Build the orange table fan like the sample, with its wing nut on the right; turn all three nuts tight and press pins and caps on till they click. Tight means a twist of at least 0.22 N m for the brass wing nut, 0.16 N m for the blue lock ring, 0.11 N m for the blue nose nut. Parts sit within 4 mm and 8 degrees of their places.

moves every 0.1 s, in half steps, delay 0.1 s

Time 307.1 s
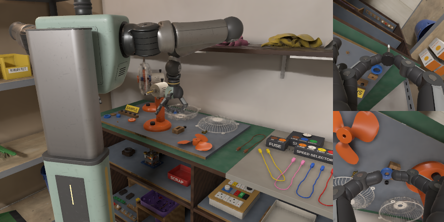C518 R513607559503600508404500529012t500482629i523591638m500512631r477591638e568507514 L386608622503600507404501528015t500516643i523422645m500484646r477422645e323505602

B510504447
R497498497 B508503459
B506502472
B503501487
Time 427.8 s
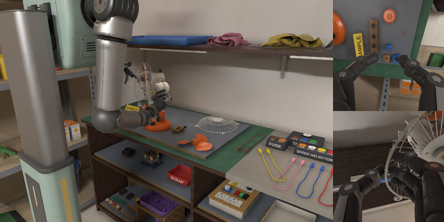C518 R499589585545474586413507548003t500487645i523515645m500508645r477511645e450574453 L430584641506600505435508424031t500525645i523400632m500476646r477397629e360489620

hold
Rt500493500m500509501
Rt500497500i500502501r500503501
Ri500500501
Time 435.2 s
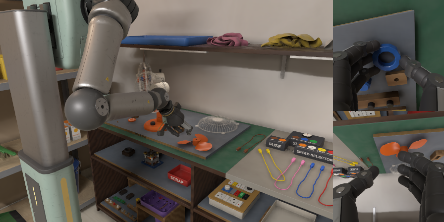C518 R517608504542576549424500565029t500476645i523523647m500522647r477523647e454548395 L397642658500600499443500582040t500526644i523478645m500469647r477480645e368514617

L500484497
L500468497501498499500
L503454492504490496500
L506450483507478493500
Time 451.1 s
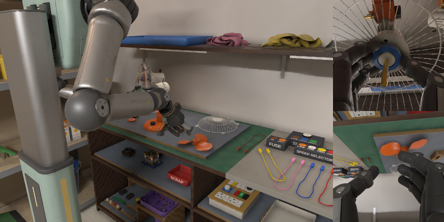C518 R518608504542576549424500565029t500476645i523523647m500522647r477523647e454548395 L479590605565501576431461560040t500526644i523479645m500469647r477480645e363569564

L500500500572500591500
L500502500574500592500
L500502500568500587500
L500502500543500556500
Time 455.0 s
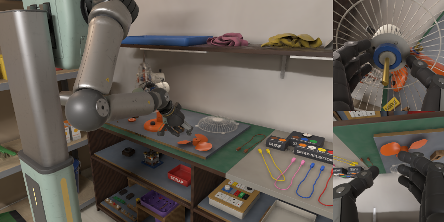C518 R518608504542576549424500565029t500476645i523523647m500522647r477523647e454549395 L479590605562497578549579464056t500538645i523465646m500464647r477464647e363575535

L499498499433500415500t500498500i500502500m500502500r500502500
L499498499457500447500t500495500i500505500m500506500r500505500
Lt500491500i500508500m500509500r500509500
L499498501497500497500t500489500i500511500m500511500r500511500
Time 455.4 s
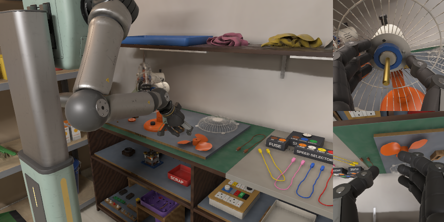C518 R518608504542576549424500565029t500476645i523523647m500522647r477523647e454549395 L479590604561499579576529442054t500537645i523466646m500466647r477466647e364575528

Lt500497499i500501500m500501499r500501500
Lt500494498i500501499m500503499r500501499
Lt500487496i500502499m500507498r500502499
Lt500483495i500506498m500510498r500506498
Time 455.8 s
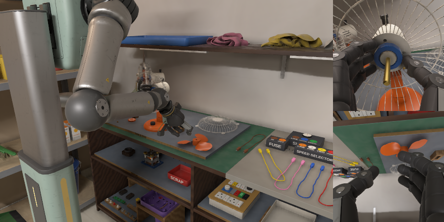C518 R518608504542576549424500565029t500476645i523523647m500522647r477523647e454549395 L479590604561499579576528442044t500531645i523472646m500469647r477472646e364575528

L497500500505500506500
L497498500530500535500t500483495i500508499m500516497r500508499e493500528
L496498501556500568500i500507499m500518496r500506499
L496498501568500584500t500483495m500519496
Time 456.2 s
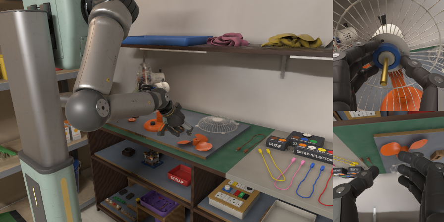C518 R518608504542576549424500565029t500476645i523523647m500522647r477523647e454548395 L479590604561499579573541445042t500527644i523477645m500468647r477478645e364575530

L496498501570500585500m500519496r500504499
L497498500570500585500
L497498500570500585500e491494552
L497498500570500588500
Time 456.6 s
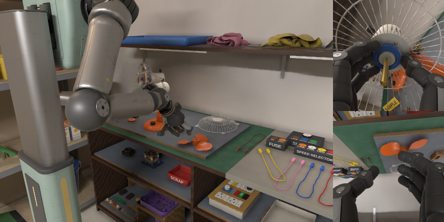C518 R518608504542576549424500565029t500476645i523523647m500522647r477523647e454548395 L479591605563496578528594482041t500528644i523479645m500469647r477479645e363574540

L497498500570500588500
L497498500570500585500
L497498500570500585500
L497498500571500587500e498490548
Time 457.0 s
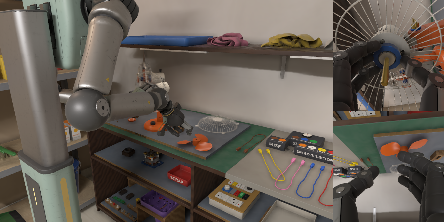C518 R518608504542576549424500565029t500476645i523523647m500522647r477523647e454548395 L479591605565497576466588533041t500528644i523479645m500469647r477480645e361573550

L497498500570500585500
L499498501571500587500
L500498500570500588500
L500498500568500587500
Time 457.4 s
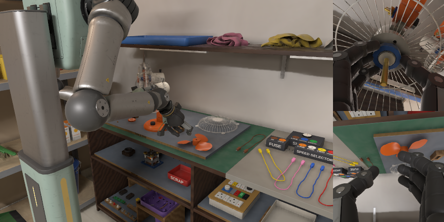C518 R518608504542576549424500565029t500476645i523523647m500522647r477523647e454549395 L478590605566499575428525564041t500527644i523478645m500468647r477480645e361571559

L500498500570500585500e510490532
L500500500571500587500
L500500500571500587500
L500500500570500585500
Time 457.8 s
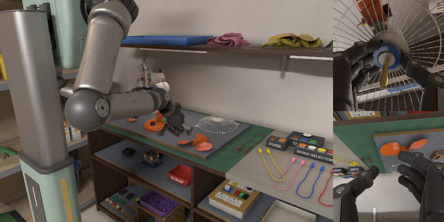C518 R518608504542576549424500565029t500476645i523523647m500522647r477523647e454548395 L479590605566502575437446556041t500527644i523479645m500469647r477479645e363569565

L501500499566500581500e519494521
L500502500542500551500
hold
hold
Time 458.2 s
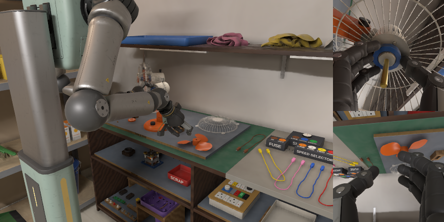C518 R518608504542576549424500565029t500476645i523523647m500522647r477523647e454549395 L479590605565503576479404521040t500527644i523479645m500469647r477481644e366567569

hold
L499502501513500518500
L500502500526500531500
L499502501520498525500
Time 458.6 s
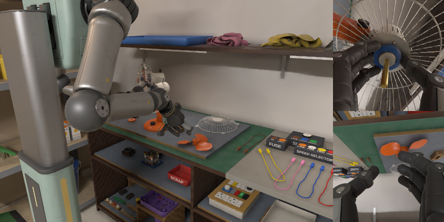C518 R518608504542576549424500565029t500476645i523523647m500522647r477523647e454549395 L479590605565503576487402515040t500527644i523479645m500470647r477482644e366567570

Li500505499r500499501
hold
L497502503
L497502503504500504500
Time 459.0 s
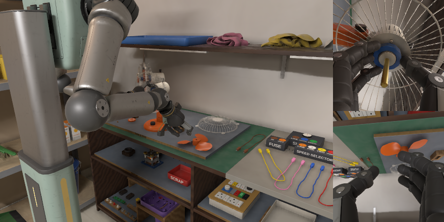C518 R518608504542576549424500565029t500476645i523523647m500522647r477523647e454549395 L479590604564503577493401510040t500527644i523479645m500470647r477483644e367567570

L497502503515500519500
L497502503526500531500
L497502503520500525500
hold
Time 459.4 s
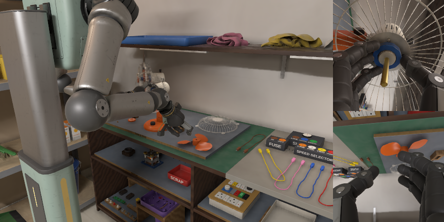C518 R518608504542576549424500565029t500476645i523523647m500522647r477523647e454549395 L479590604564503577508400498040t500527644i523477646m500470647r477483644e368567570

Li500508497m500518495r500497501
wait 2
L497500503t500483495i500507498m500517496r500502499
L497500500500500500500
hold
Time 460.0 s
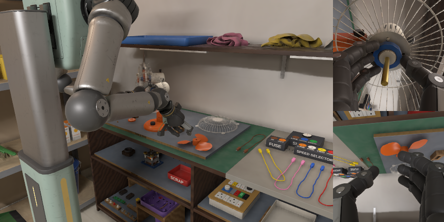C518 R518608504542576549424500565029t500476645i523523647m500522647r477523647e454549395 L479590604564503577508400497040t500527644i523477645m500470647r477482645e368567570

L499500501
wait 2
Lt500491498i500504499m500509498r500501500
Lt500501500i500501500m500501500r500501500
Li500499500m500499500r500499500
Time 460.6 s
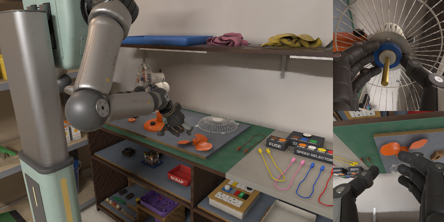C518 R518608504542576549424500565029t500476645i523523647m500522647r477523647e454549395 L479590604564503577508400497041t500528645i523477645m500470647r477482644e368567570

L497498500
Lt500499500i500498500m500499500r500498500
Lt500500499i500498500m500499500r500498500
Lt500504500i500494500m500495500r500494500
Lt500509500i500490501m500491500r500486502
